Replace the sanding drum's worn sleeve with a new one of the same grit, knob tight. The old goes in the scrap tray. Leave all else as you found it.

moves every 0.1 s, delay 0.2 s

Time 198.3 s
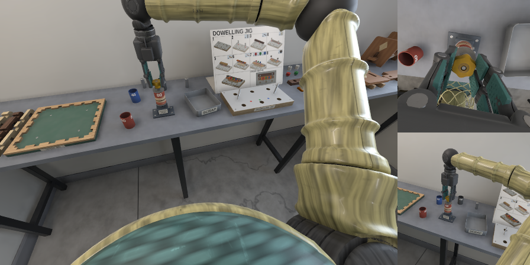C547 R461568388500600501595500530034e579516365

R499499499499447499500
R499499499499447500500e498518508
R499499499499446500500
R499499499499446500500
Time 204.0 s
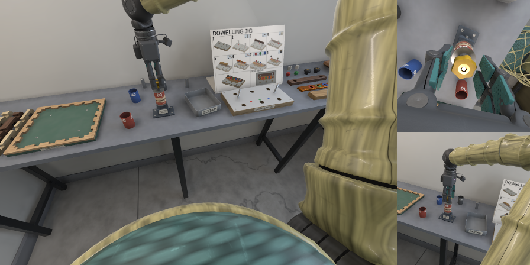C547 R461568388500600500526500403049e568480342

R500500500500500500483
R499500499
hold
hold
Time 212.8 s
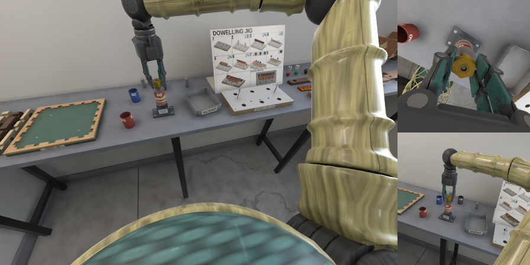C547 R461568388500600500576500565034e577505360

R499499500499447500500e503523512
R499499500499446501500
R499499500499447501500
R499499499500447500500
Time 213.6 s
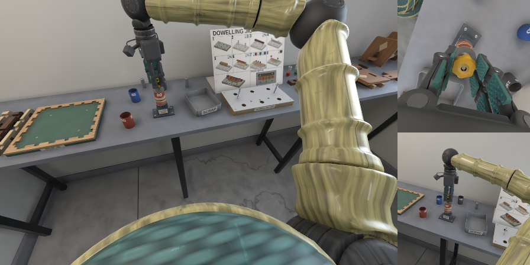C547 R461568388501600500434500575034e578521367

R499499499499446500500
R499499499499446500500
R499499499499447500500
R499499499499447500500
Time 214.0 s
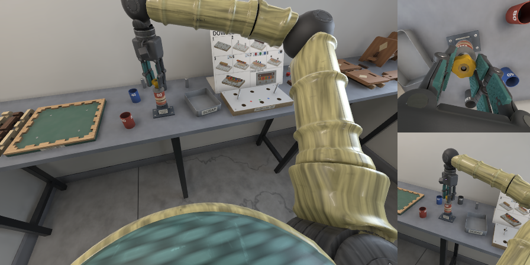C547 R461568388500600501400500505034e578528370

R499499499499450500500e498515505
R499499499500454500500
R499499499500469500500
R499499499500487500500
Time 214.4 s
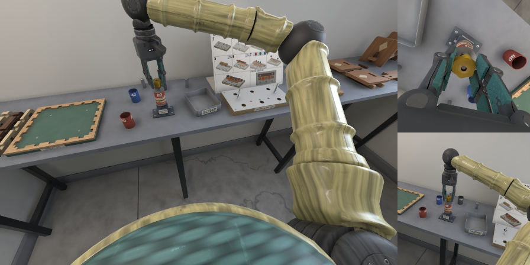C547 R461568388500600500423500437034e577534372

hold
hold
R499499499500500500515
hold
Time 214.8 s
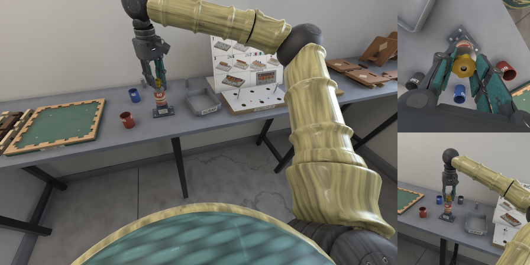C547 R461568388500600500431500428034e577534373

hold
hold
R500500500500506500500
R500500500500522500500
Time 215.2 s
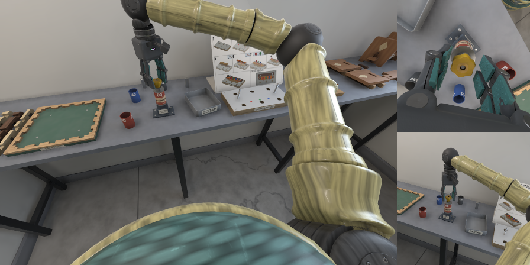C547 R461567388500600500431500428049e577534373

R500500500500537500500
R500500500500547500500e501491497
R500499500500552500500
R500500500500553500500
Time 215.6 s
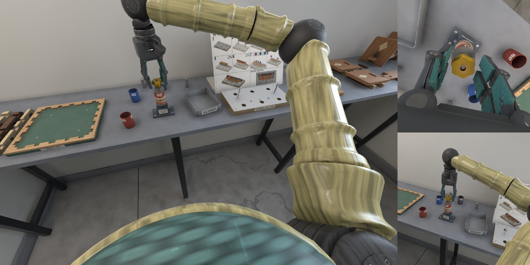C547 R461568388500600500405500469049e578531372

R500500499500553500500
R500499499500554500500
R500499500501553500500e501486494
R500499500501553500500
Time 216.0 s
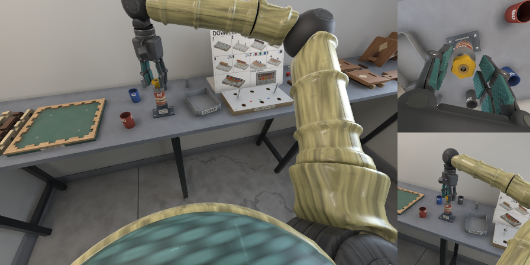C547 R461568388500600500411500546049e578524369

R500500500500554500500
R499499500500554500500
R499500499500554500500
R500500499501553500500e500485493
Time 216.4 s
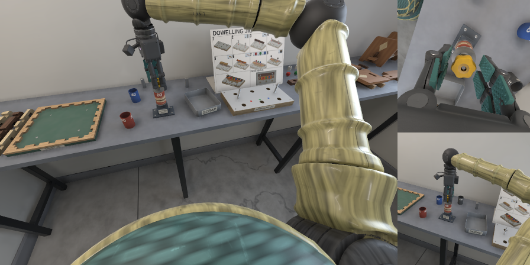C547 R461567388500600500471500596049e578517366

R500500500501553500500
R500500500500553500500
R500499500500554500500
R500499500501554500500
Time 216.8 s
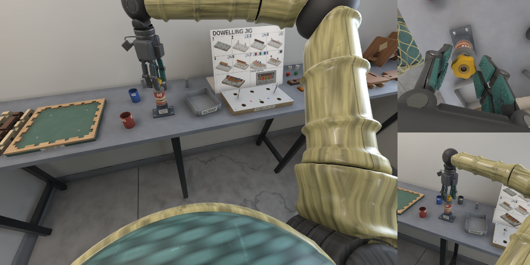C547 R461568388500600500547500588049e578510362

R500499499501553500500
R500500499500553500500e496482489
R500500500500555500500
R500500500500556500500
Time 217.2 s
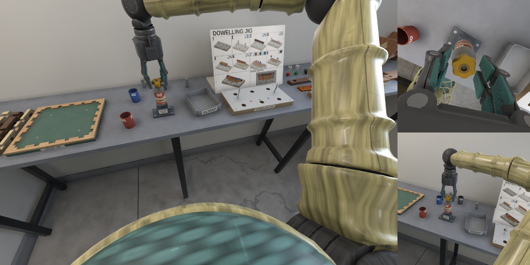C547 R461567388500600500596500528049e577501357

R500499500501556500500
R499499499501556499500e492477485
R500499500500557500500
R500500500500554500500
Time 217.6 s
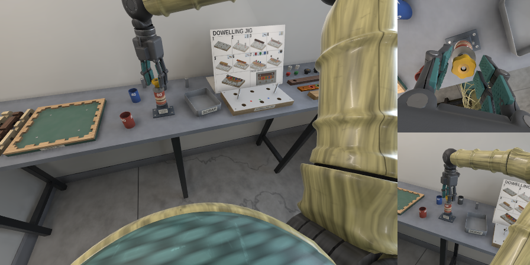C547 R461568388500600500585500448049e573491351

R500500500501549500500
R499499500501536499500
R500499500500518500500
R500500500500505500500
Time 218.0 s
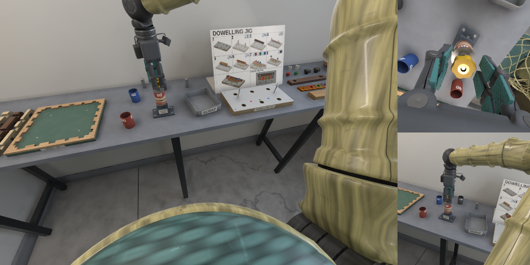C547 R461568388500600500531500405049e569482344

hold
R499499499500499500483
hold
R501500500500500500500
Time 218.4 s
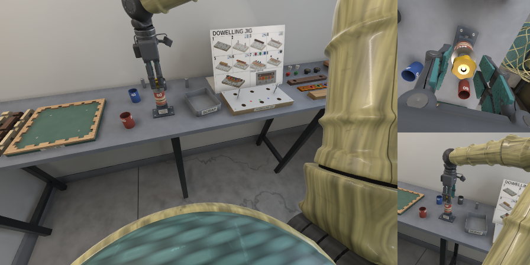C547 R461568388500600500527500404044e569482344

hold
R501500500500492500500
R501500500500475500497
R500500500500459500500
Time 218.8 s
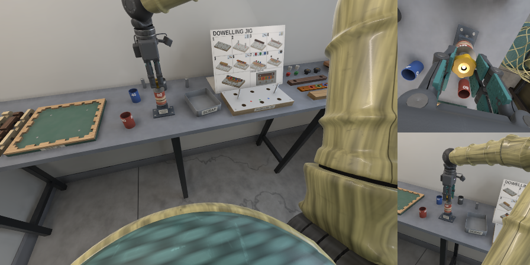C547 R461567388500600500531500405034e569482344

R500500500499450500500
R500500500499445500500
R500500500500443500500e511527519
R500500500500444500500
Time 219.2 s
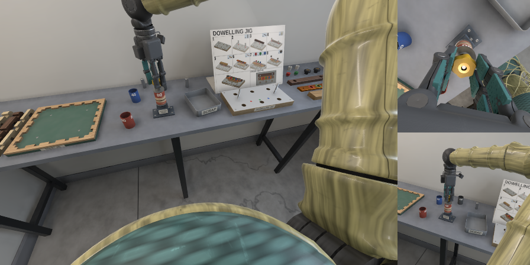C547 R461567388500600500585500447034e573491351

R500500500499444500500
R500500500499445500500
R499500500500445500500
R499500500500446501500
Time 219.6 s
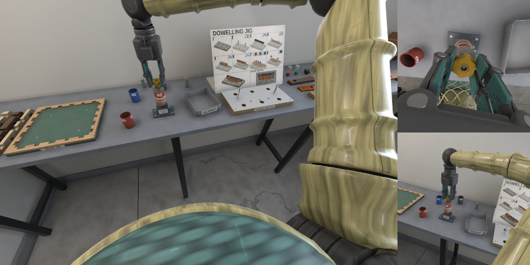C547 R461567388501600500596499527034e576501357

R499500500499447501500
R499500500499446500500e503523512
R499500500500446500500
R499500500500446500500
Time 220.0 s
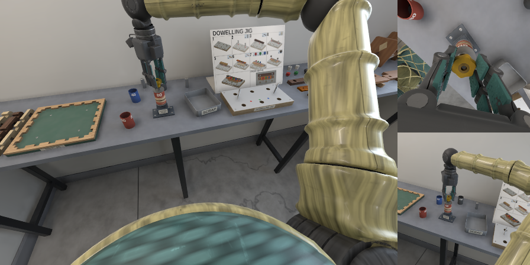C547 R461567388500600500548500588034e578510362

R499500500499447501500
R499499500499446501500
R499499499499447500500e500519509
R499499499500447500500
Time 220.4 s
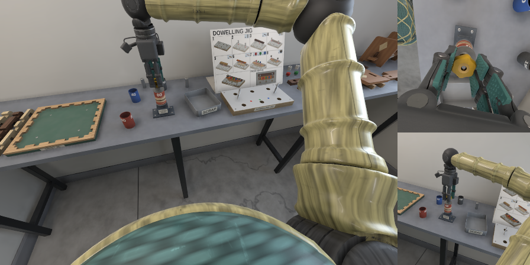C547 R461567388500600500470500595034e579517366

R499499499499446500500
R499499499499446500500
R499499499499446500500
R499499499499446500500e499518507
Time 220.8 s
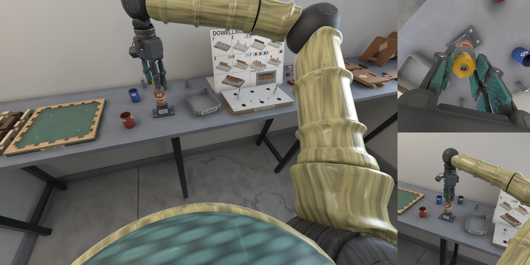C547 R461567388500600500411500546034e578524369

R499499499499446500500
R499499499499447500500
R499499499500449500500
R499499499500454500500
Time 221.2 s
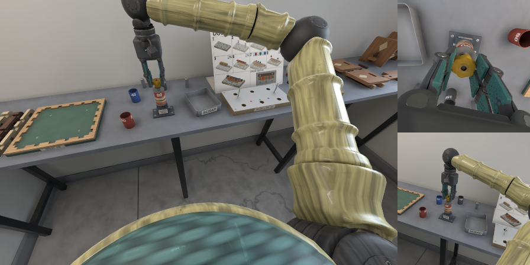C547 R461568388500600500405500468034e578531371

R499499499499467500500
R499499499499485500500
hold
R499499499500500500500
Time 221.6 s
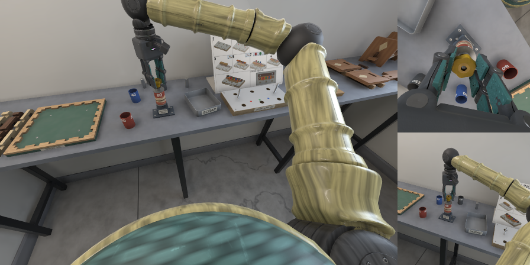C547 R461568388500600500430500428034e577534373

R500499499500500500515
hold
hold
hold
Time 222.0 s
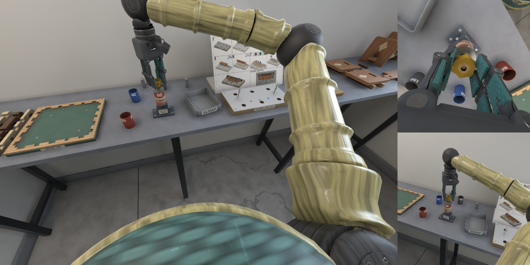C547 R461567388500600500431500428049e577534373

hold
R499500500500512500500e500501500
R499500500500529500500
R500500500500542500500
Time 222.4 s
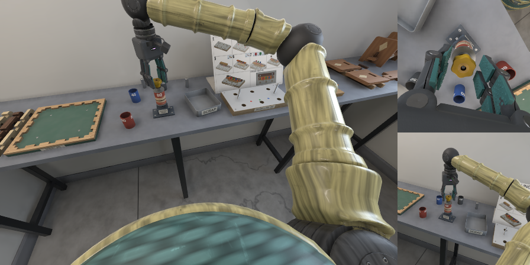C547 R461567388500600500426500433049e577534373

R500499499500549500500
R500499499500553500500e502486495
R500500500500554500500
R500500500501553500500
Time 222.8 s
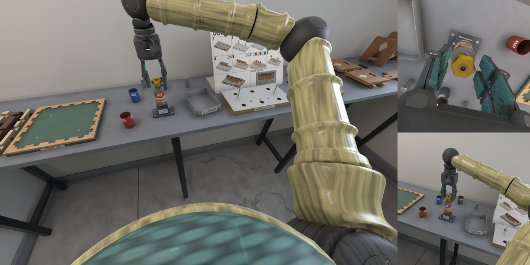C547 R461567388500600500400500496049e578529371

R500500500501554500500e501487495
R499499499500553500500
R500500500500553500500
R500500500500554500500
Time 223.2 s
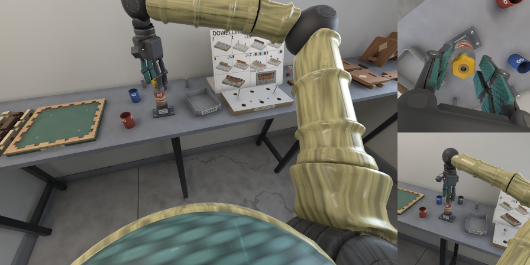C547 R461567388500600500427500568049e578523368

R500499499500554500500
R500499500501553500500e499485493
R500500500501553500500
R500500500500554500500
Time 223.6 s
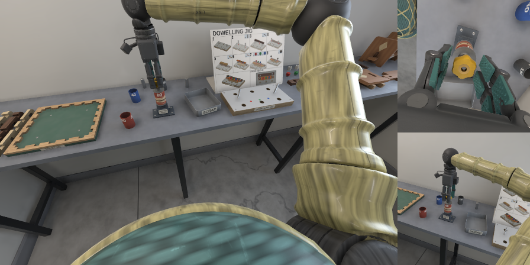C547 R461567388500600500497500600049e578515365

R500499500500553500500
R499499499500553500500
R499499499501553500500
R500500500501554500500e497481489
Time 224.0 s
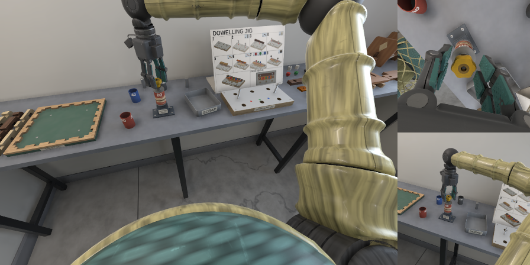C547 R461567388500600500570500572049e578507361

R500500500500554500500
R500500500500555500500
R500499500500556500500
R500499499501556499500
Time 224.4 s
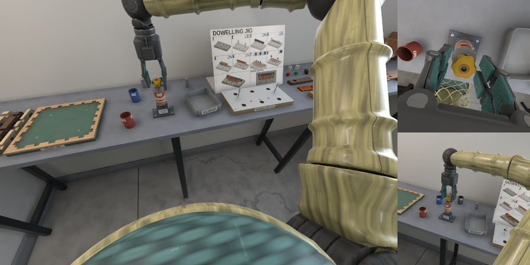C547 R461567388500600500600500498049e576498355

R500499500501556499500e492478485
R500500500501555500500
R500500500500551500500
R500499499500545500500
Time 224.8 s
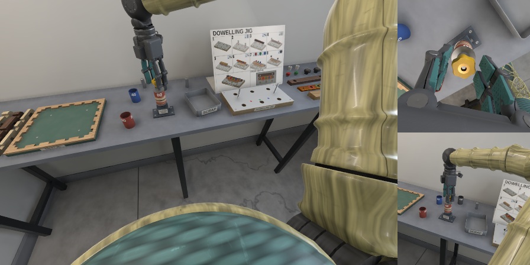C547 R461567388500600500566500425049e572489349

R499499499500530500500
hold
hold
R500500501501500500482
